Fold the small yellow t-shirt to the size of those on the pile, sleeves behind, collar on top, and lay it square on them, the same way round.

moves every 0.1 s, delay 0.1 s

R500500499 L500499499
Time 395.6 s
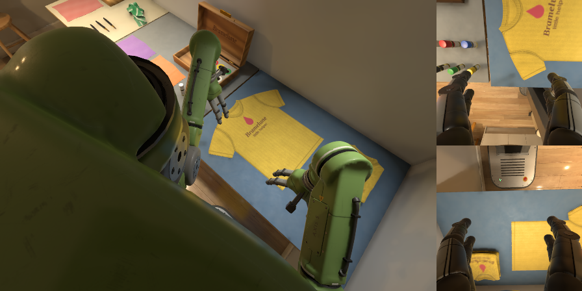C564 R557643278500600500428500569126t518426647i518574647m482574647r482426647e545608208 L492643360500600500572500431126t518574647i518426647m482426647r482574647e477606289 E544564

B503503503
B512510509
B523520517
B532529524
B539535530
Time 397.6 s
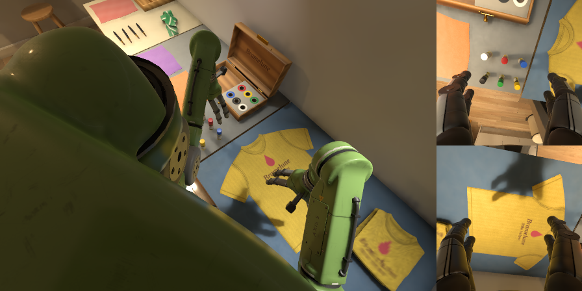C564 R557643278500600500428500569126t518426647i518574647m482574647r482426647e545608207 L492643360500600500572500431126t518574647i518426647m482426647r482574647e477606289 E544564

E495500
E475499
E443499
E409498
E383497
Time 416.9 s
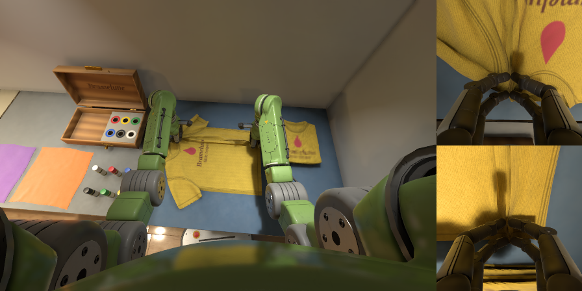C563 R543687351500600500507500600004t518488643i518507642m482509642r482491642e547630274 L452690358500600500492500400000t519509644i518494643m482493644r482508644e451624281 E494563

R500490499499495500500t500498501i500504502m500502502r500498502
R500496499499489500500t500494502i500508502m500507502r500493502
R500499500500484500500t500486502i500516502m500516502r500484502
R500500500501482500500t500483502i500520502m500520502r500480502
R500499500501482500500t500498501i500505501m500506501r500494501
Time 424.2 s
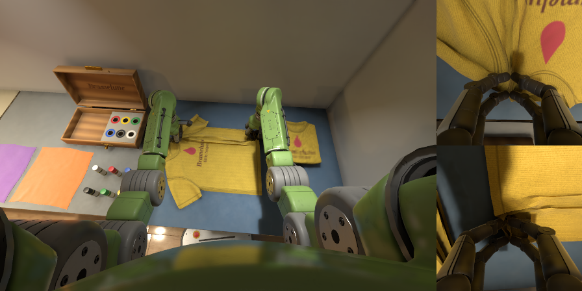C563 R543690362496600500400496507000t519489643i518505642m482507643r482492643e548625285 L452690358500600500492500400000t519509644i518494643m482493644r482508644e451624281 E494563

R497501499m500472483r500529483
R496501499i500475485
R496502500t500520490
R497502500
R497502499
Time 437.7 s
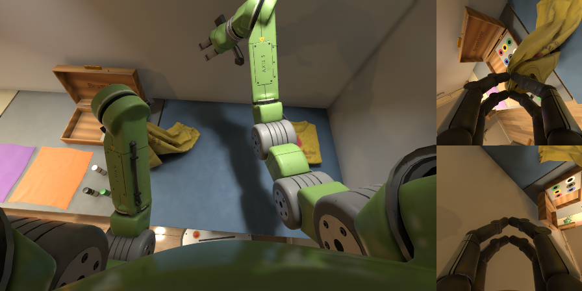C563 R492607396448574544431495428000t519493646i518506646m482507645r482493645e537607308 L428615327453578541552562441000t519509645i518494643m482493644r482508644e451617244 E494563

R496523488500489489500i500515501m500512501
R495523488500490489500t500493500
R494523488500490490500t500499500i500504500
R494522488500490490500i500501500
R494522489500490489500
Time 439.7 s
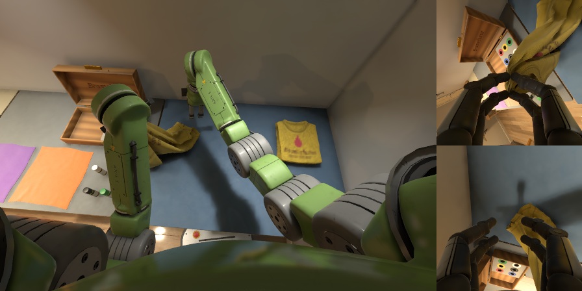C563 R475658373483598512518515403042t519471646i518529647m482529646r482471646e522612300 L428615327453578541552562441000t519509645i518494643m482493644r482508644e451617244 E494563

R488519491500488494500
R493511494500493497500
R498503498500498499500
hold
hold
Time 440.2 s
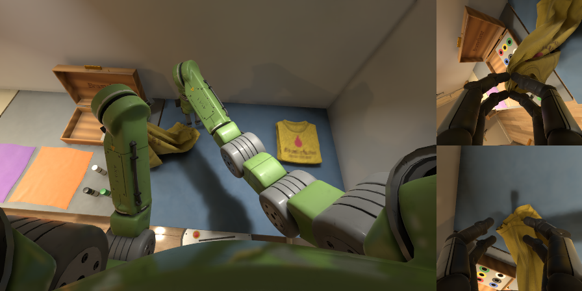C563 R470666370490599509535512407050t519467646i518532647m482532646r482468646e518611300 L428615327453578541552562441000t519509645i518494643m482493644r482508644e452617244 E494563

R496504496499498499500t500502500i500497500m500498500r500503500
R489509494498495498500t500504500i500495500m500495500r500504500
R487511494498494497500t500504500i500496500r500504500
R487510494499494497500i500495499m500495499r500505499
R487510493499493498500t500509498i500486496m500486497r500514497
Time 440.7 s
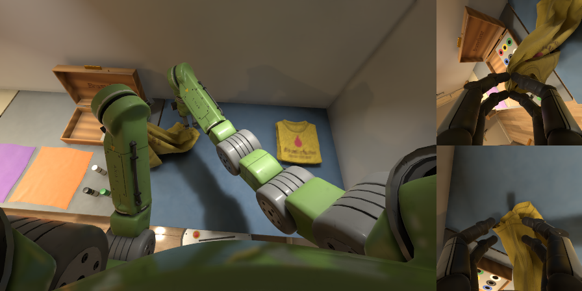C563 R466670369492600506541509409043t519470646i518529647m482529646r482471646e514609301 L428615327453578541552562441000t519509645i518494643m482493644r482508644e451617244 E494563

R487511493498493498500t500502500i500497500m500497500r500503500
R487511494498494497500t500500501i500503501m500503501r500497501
R487510494498494497500
R488510494498494498500
R488510494499494498500t500499500
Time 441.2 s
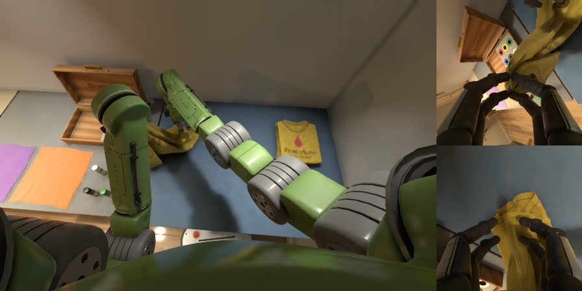C563 R459676366498600501552502415038t519473647i518526646m482526646r482474646e507604304 L428615327453578541552562441000t519509645i518494643m482493644r482507644e451617244 E494563

R493505496
R499500498500499500500
hold
hold
hold
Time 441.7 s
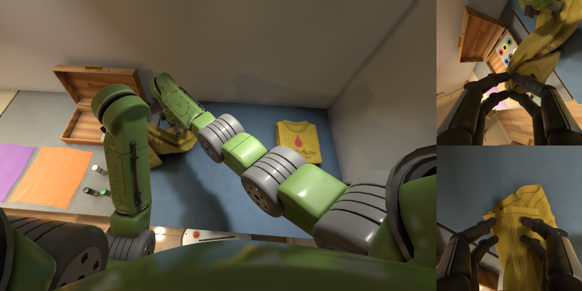C563 R455679364500600500557500418040t519472647i518528647m482528646r482472646e504600306 L428615327453578541552562441000t519509645i518494643m482493644r482507644e452617244 E494563

hold
R501504498
R501508498
R502509499
R502509499
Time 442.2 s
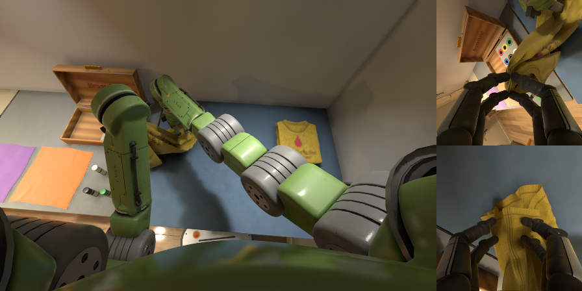C563 R455681364500600500557500418040t519472647i518528647m482528646r482472646e503600306 L428615327453578541552562441000t519509645i518494643m482493644r482507644e452617244 E494563

R502510499
R502508499
R501504498
R501501498
hold
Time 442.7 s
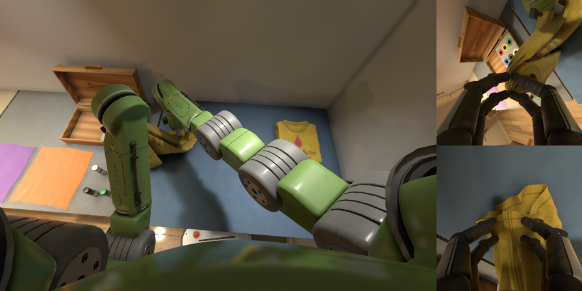C563 R456686364500600500557500418040t519472647i518528647m482528646r482472646e502599307 L428615327453578541552562441000t519509645i518494643m482493644r482507644e451617244 E494563

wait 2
R502500499
R502501499
hold
R501500499
R501501499
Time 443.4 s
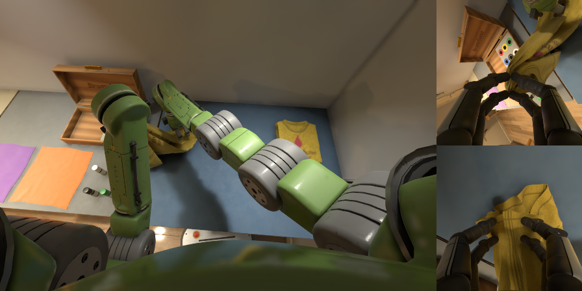C563 R456686364500600500557500418040t519472647i518528647m482528646r482472646e502598307 L428615327453578541552562441000t519509645i518494643m482493644r482507644e451617244 E494563

hold
hold
R502501498m500500501
hold
R501501499
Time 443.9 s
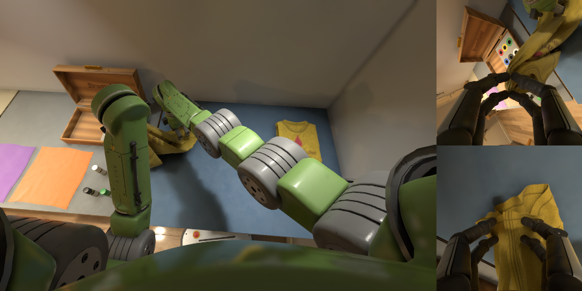C563 R456687364500600500557500418040t519472647i518528647m482528646r482472646e502598308 L428615327453578541552562441000t519509645i518494643m482493644r482507644e451617244 E494563

hold
Rm500501500
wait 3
Rm500502500
Rt500503499i500497499m500497499r500503499
Rt500509498i500488497m500488497r500512497
Rt500514496i500480494m500480494r500520494
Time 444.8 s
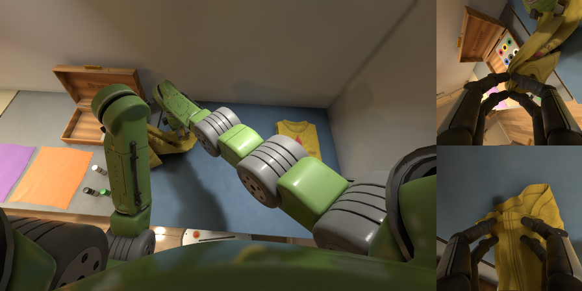C563 R456687364500600500557500418038t519473646i518527646m482526646r482473646e501597308 L428615327453578541552562441000t519509645i518494643m482493644r482507644e451617244 E494563

Rt500514496i500479494m500479494r500520494
Rt500514496i500481494m500481494r500519494
R501500499t500507499i500492499m500492499r500508499
Rt500502501i500500502m500498501r500502501
R502500498t500500502i500503503m500500502r500500502
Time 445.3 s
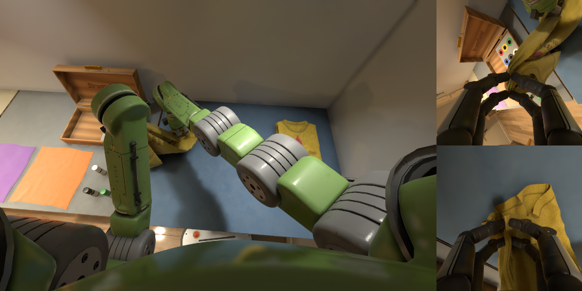C563 R455688364500600500557500418002t519489643i518506641m482509642r482491642e501596308 L428615327453578541552562441000t519509645i518494643m482493644r482507644e451617244 E494563

Rt500499502i500504503m500501502r500499502
Rm500502501r500499501
R502501499i500503502m500502502r500499502
Rr500498501
R501501499t500499501i500502501m500502502
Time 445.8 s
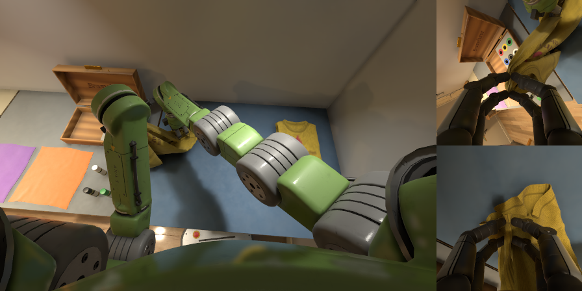C563 R456688364500600500557500418007t519488645i518511645m482511645r482489645e501596309 L428615327453578541552562441000t519509645i518494643m482493644r482507644e451617244 E494563

Rr500498501
R502501498
hold
R502502498
Ri500501501m500502501
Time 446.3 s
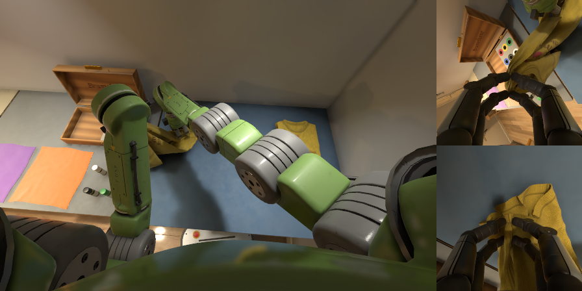C563 R455688364500600500557500418008t519488646i518512645m482511645r482489645e501594310 L428615327453578541552562441000t519509645i518494643m482493644r482507644e451617244 E494563

hold
hold
Rt500498501i500501500m500503501r500497501
Rt500495501i500504500m500505501r500495501
Rt500492501i500507500m500508501r500492501
Rt500492501i500508501m500509501r500492501
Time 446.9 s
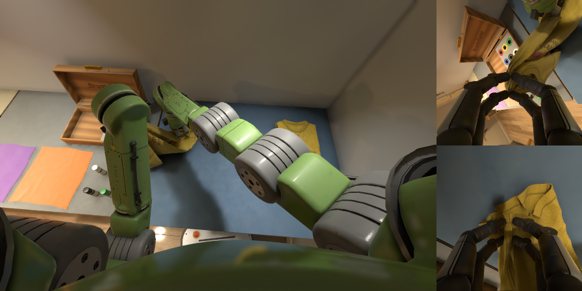C563 R455688364499600500557500418011t519487646i518514646m482512645r482487645e500594310 L428615327453578541552562441000t519509645i518494643m482493644r482507644e451617244 E494563

Rt500493501i500507501m500510502r500492501
Rt500495501i500506501m500509502r500493501
Ri500505501m500509502r500494501
Rt500497500i500505501m500509502
Rt500502500i500498500m500501501r500502500
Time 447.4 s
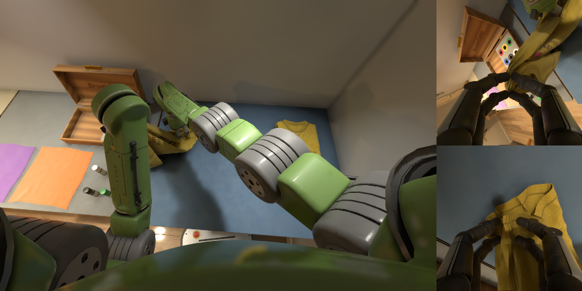C563 R455688364499600500557501418026t519479647i518520646m482518645r482478646e501594310 L428615327453578541552562441000t519509645i518494643m482493644r482507644e452617244 E494563

R503503496t500510497i500488496m500490497r500513496
Rt500517494i500477491m500479492r500524491
Rt500520491i500473487m500474488r500528487
R502500498t500518492i500476488m500476488r500525488
R502500498t500512495i500484493m500482492r500520491
Rt500517492i500478488m500476487r500525486
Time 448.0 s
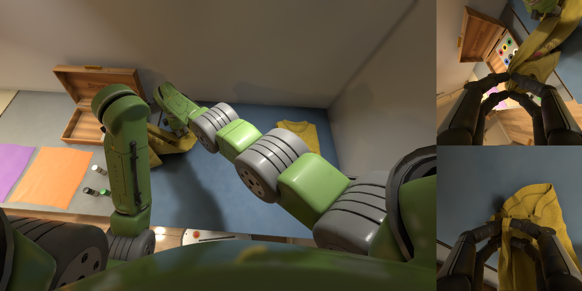C563 R456689364500600500557500418000t519491643i518506642m482507642r482490643e501594309 L428615327453578541552562441000t519509645i518494643m482493644r482507644e452617244 E494563

Rr500526486
Rt500519490i500475485m500473485r500528484
R502501498i500474484m500473484r500529483
Rt500520489
Rm500473484
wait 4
R502492499e506520492
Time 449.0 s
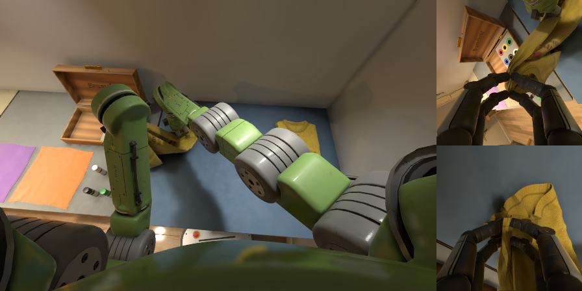C563 R455689364500600500557500418000t519491644i518506642m482507642r482490643e500594310 L428615327453578541552562441000t519509645i518494643m482493644r482507644e451617244 E494563

R502484499e510530488
R504480498
R504479499
R505480501501500500500
R505481502503500501500
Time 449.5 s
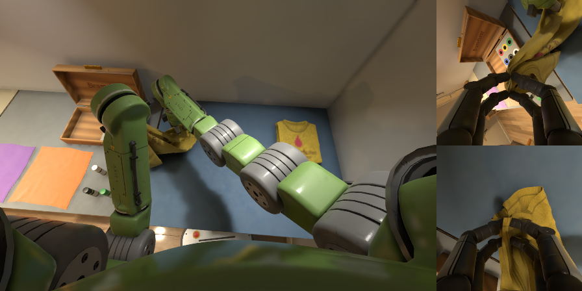C563 R456680364499600500557501418000t519491644i518506642m482507643r482490643e505604305 L428615327453578541552562441000t519509645i518494643m482493644r482507644e451617244 E494563

R507482502503500502500
R509483504503500502500
R511484506503500502500r500530482
R512484506503499503500
R512484506504499503500
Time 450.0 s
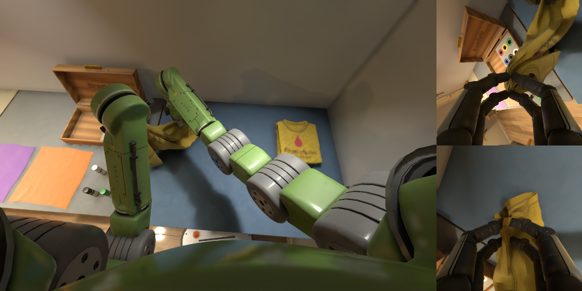C563 R461671367496600507557508418000t519491644i518506642m482507643r482490644e510611302 L428615327453578541552562441000t519509645i518494643m482493644r482507644e451617244 E494563

R513484507504500502500m500472483
R513485507503500502500
R513485507503500502500
R513484507503500502500
R513484506503499502500
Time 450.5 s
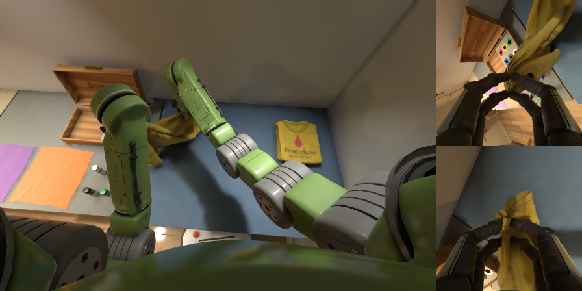C563 R467663372491599513557516419000t519491644i518506642m482506643r482490644e515614300 L428615327453578541552562441000t519509645i518494643m482493644r482507644e451617244 E494563

R512484505503499502500
R511484505504500502500
R511484504504500502500
R511483504503500502500
R511483504503500502500
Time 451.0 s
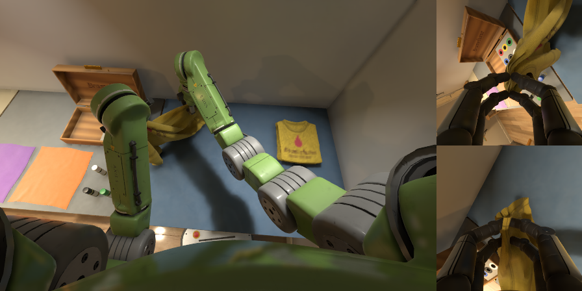C563 R473654375487597520557524421000t519491644i518506642m482506643r482490644e519616300 L428615327453578541552562441000t519509645i518494643m482493644r482507644e451617244 E494563

R510483504503500502500
R510483504503499502500
R511483504503499502500
R511483503503500502500
R510483502503500502500
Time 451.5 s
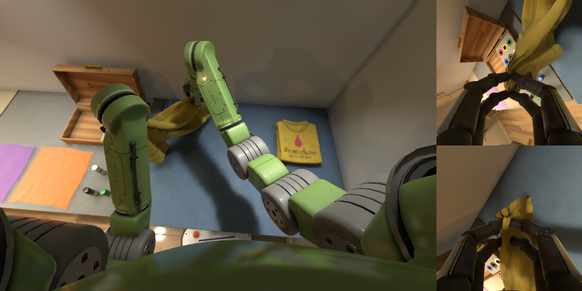C563 R478645378482595526556531423000t519491644i518506642m482506643r482490644e522616300 L428615327453578541552562441000t519509645i518494643m482493644r482507644e451617244 E494563

R510483503504500502500
R510482503504500502500
R510483502503500502500
R510483503503499503500
R510483503503499502500
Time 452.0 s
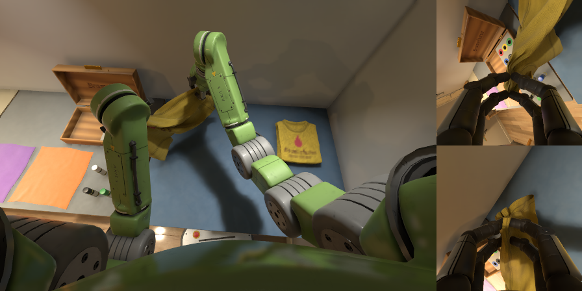C563 R483635380479592532555538426000t519491644i518506642m482506643r482490644e525616300 L428615327453578541552562441000t519509645i518494643m482493644r482507644e451617244 E494563

R509483502503500502500
R506489500
R503496499
hold
hold
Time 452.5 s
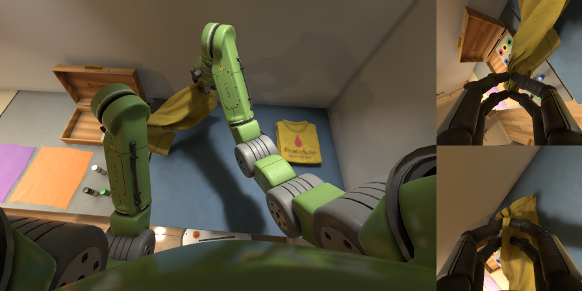C563 R486630381476591535554542427000t519491644i518506642m482506643r482490644e527616301 L428615327453578541552562441000t519509645i518494643m482493644r482507644e451617244 E494563

hold
hold
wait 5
R500498500 L500498500
R498492505500498501500 L494488506500501501500
R497487510500497502500 L489478513500501502500
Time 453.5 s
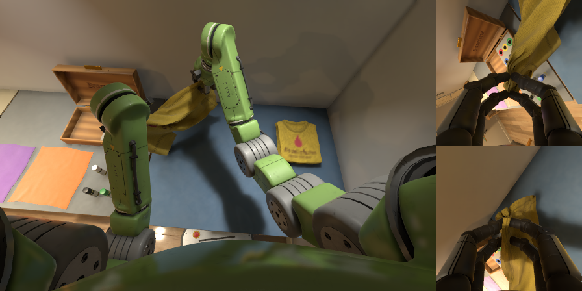C563 R486629382476591534555542427000t519491644i518506642m482506643r482490644e527615301 L428614327453578541551562441000t519509645i518494643m482493644r482507644e451617244 E494563

R497486512501497503500 L488476515501501502500
R497488511501497503500 L489478514501502502500
R498490509500496502500 L491480511500502502500
R499491507500496502500t500521489 L493482508500501503500
R500493505501497503500 L495486506501501503500
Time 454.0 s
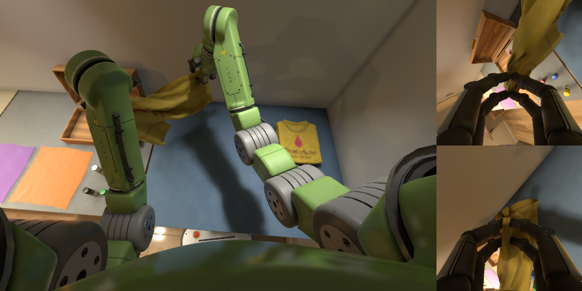C563 R484623388470590532558544431000t519491644i518506642m482506643r482490644e526610306 L422602335451577542548564439000t519509645i518494643m482493644r482507644e451611255 E494563

R500496503501497503500i500474485 L497490504501502502500
R501497502500497502500i500473484r500531481 L498494502
R502498501500497502500 L500497500501501501500
R502502499501497501500m500472483 L503501498501499500500
R503506497501498499500 L505504495500498499500
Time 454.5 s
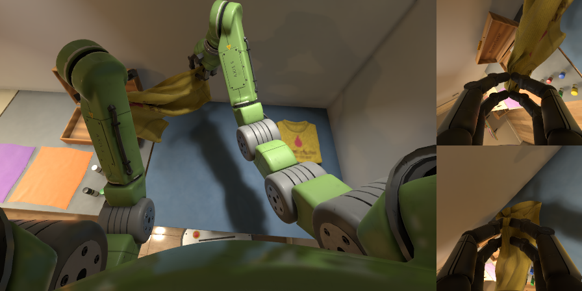C563 R484622390465588531560547435000t519491644i518506642m482506643r482490644e528608309 L420599337450575544545566439000t519509645i518494643m482493644r482507644e451610259 E494563

R504509495500498499500t500522488 L508507492500498498500
R505512495500498499500 L511510489501498497500
R506516494500498499500 L513513488501497497500
R507518493501498499500 L514515487500497498500
R509518494501498498500r500532481 L515516486500498498500
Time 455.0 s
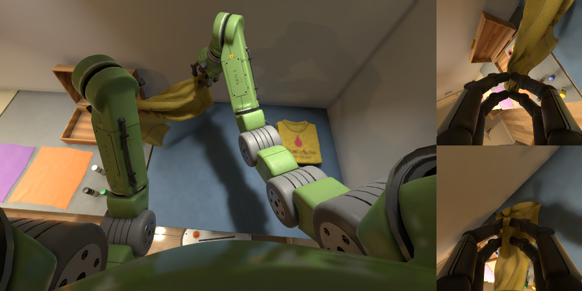C563 R486629387465589530563546438000t519491645i518506642m482506643r482490644e529612306 L425605333451576542550564442000t519509645i518494643m482493644r482507644e452612253 E494563

R509519493500498498500 L515516486500498497500
R508519493500498499500e503506496 L515516486500497497500e499507485
R508518493500498499500i500472483m500471482e506510490 L515516487501497497500
R509517492501498499500e506511490 L514515488500498498500
R508516492e505510490 L513514488499499498500
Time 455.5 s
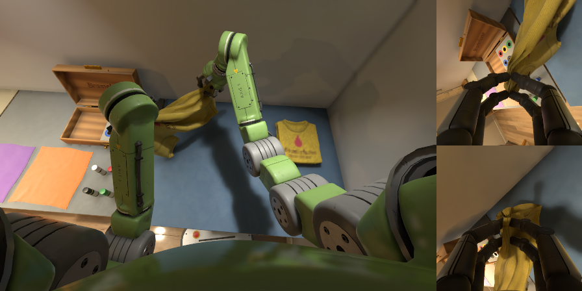C563 R491640384467590529567544440000t519491645i518506642m482506643r482490644e532618301 L434614326453578541556562445000t519509645i518494643m482493644r482507644e451615244 E494563

R508514493500499499500e504508492 L512513488
R508514493e504507492 L511513489500499499500
R508514493e505508492 L511513489500499499500
R509513493499500499500e505508492 L512513489
R509514492 L512513490499500499500
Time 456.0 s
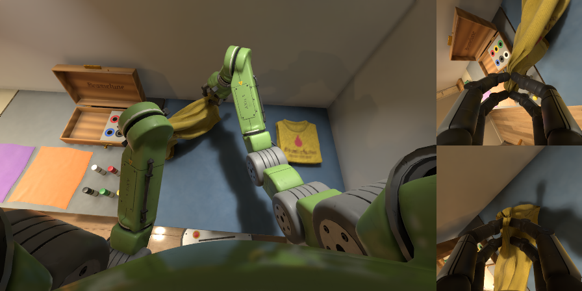C563 R495648381467590529568543441000t519491645i518505642m482506643r482490644e535622296 L440621320454579540558561446000t519509645i518494643m482493644r482507644e449616236 E494563

R509513492 L511513490
R509513491 L511513489
R509513491500500499500 L511513489500499499500
R510514491499500499500 L511513489
R510514491 L511514489499500499500
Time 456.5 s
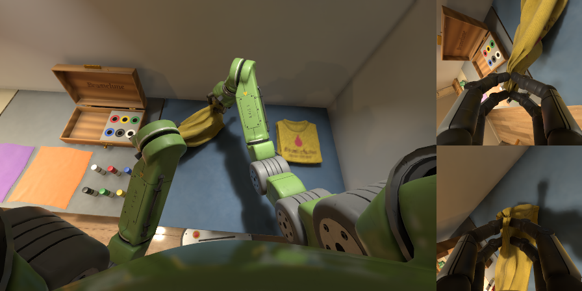C563 R500655377469591528569542441000t519491645i518505642m482506643r482490644e538627291 L446628315455580539559560446000t519509645i518494643m482493644r482507644e446617231 E494563

R510514491 L512513490499500498500
R511513490500500499500 L512513490
R511512490e503503494 L511513489e494505497
R511513490499500499500 L511514489e494506498
R511513490 L511513490499499499500
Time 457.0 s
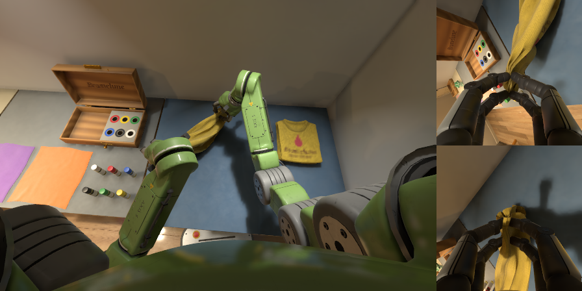C563 R505663372470592527569540440000t519491645i518505642m482506643r482490644e541630285 L452636309456581539560559446000t519509645i518494643m482493644r482507644e442618227 E494563

R511513490 L511513490
R512513489 L511513489500500499500
R512512489499500499500 L511514489500500499500
R512513489 L511514489
R512513489e502502494 L511514490499500498500e495504501
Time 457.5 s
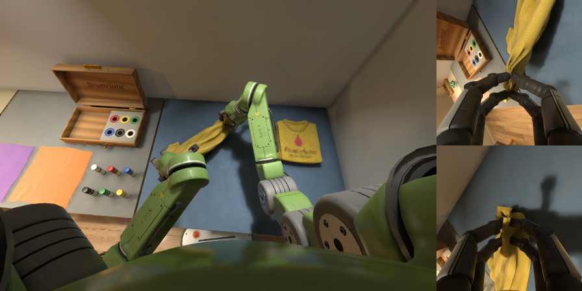C563 R512670367471592525570539440000t519491645i518505643m482506643r482490644e544633278 L458644304456582538561558446000t519509645i518494643m482493644r482507644e438617226 E494563

R512512488e503500494 L511513490e496507502
R512511489500500499500 L510512490e496504502
R507507493 L507508494
R502502497 L502503497
hold
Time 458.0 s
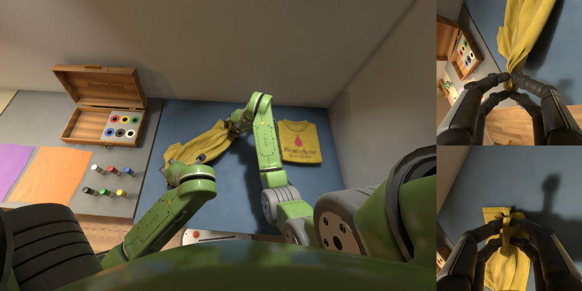C563 R517676362472593525570538440000t519491645i518505643m482506643r482490644e546635272 L463650300458583537562556445000t519509645i518494643m482493644r482507644e435619227 E494563

hold
hold
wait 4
R499489500t500517491i500479489m500478488r500525487e500491502 Le500495499
R497479502500500501500t500512495i500486494m500485493r500518492
R496476503t500508497i500491497m500490496r500513495
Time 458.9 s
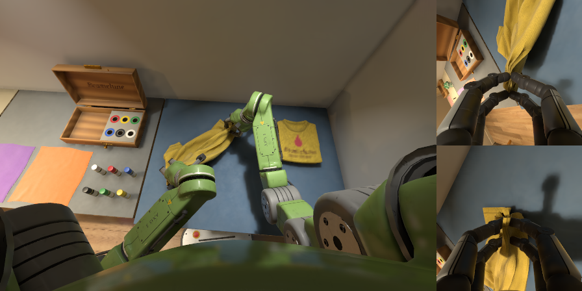C563 R517675362472593525570538439000t519491645i518506643m482506643r482490645e546635272 L463651300458583537562556445000t519509645i518494643m482493644r482507644e435620226 E494563

R496477502t500506498i500494499m500493498r500509497
R495475503t500505498i500496499m500494498r500507497
R495476503t500504499i500498500m500496499r500506498
R496476503501500501500t500503499i500499500m500497499r500505498
R496476502i500500501r500504499
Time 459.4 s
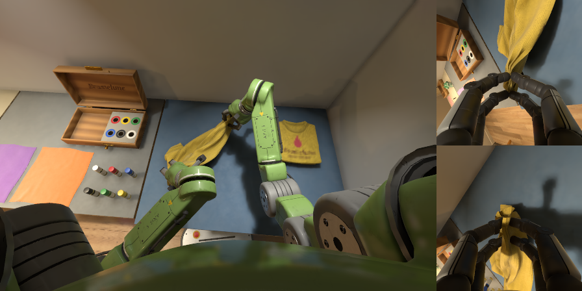C563 R514663364471592525570538439000t519490646i518506644m482508645r482490645e544632277 L463652300458583537562556445000t519509645i518494643m482493644r482507644e435620226 E494563

R496477502m500498500r500503499
R496476503t500502499
R496476503r500503499
R496476503t500501500i500499500
R496476503m500498499
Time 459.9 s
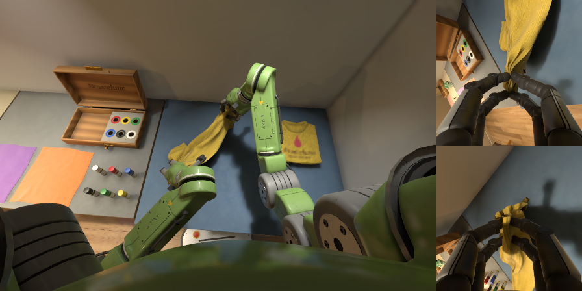C563 R512650366470592526569539440001t519491646i518508645m482509646r482489646e543628282 L463652300458583537562556445000t519509645i518494643m482493644r482507644e435620226 E494563

R496476502500500501500i500499500
R495476502
R495476502
R496476503
R496476503
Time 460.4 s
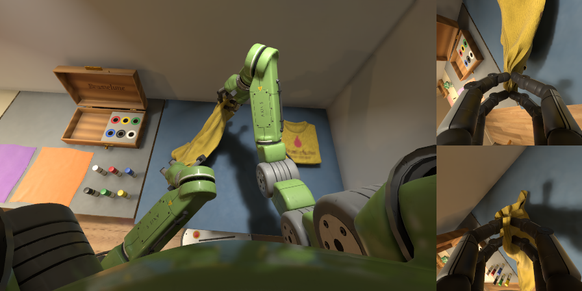C563 R509638368470592526569540440002t519491646i518508646m482509646r482490646e541622288 L463652300458583537562556445000t519509645i518494643m482493644r482507644e435620226 E494563

R496476503501500501500
R497478502
R498486501
hold
hold
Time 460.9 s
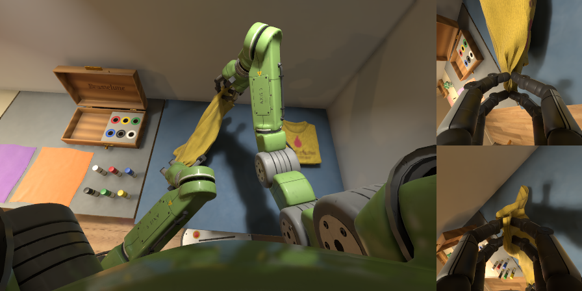C563 R507626370469591527569541440002t519491646i518508646m482509646r482490646e540616293 L463652300458583537562556445000t519509645i518494643m482493644r482507644e435620226 E494563

hold
hold
hold
hold
hold
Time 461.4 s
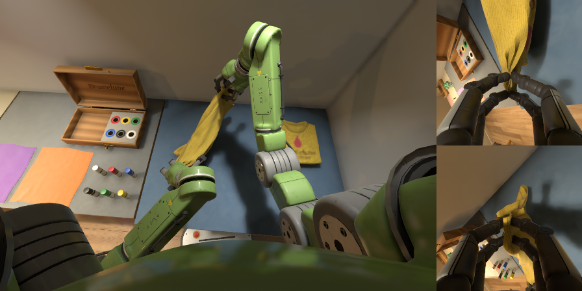C563 R507626370469591527569541440002t519491646i518508646m482509646r482490646e540616293 L463652300458583537562556445000t519509645i518494643m482493644r482507644e435620226 E494563

hold
hold
hold
hold
hold
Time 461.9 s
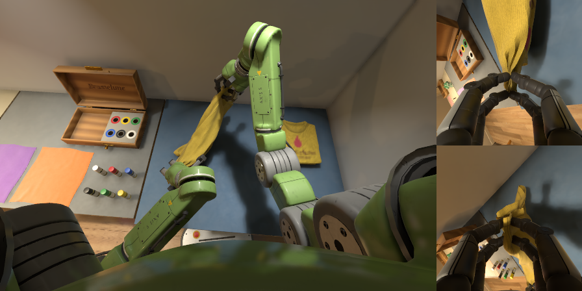C563 R507627370469591527569541440002t519491646i518508646m482509646r482490646e540616293 L463652300458583537562556445000t519509645i518494643m482493644r482507644e435620226 E494563

hold
hold
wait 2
R501509498
R501520498
R500523498
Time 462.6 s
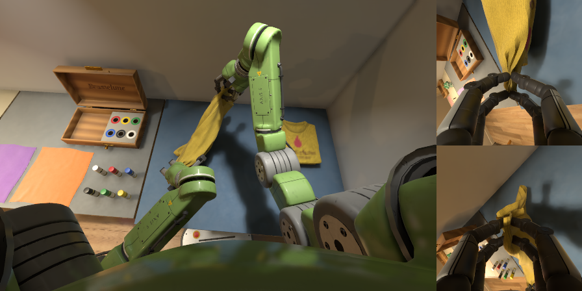C563 R507628370469591527569541440002t519491646i518508646m482509646r482490646e540617292 L463652300458583537562556445000t519509645i518494643m482493644r482507644e435620226 E494563

R500522498
R501521497
R501521496
R500521496
R500521495
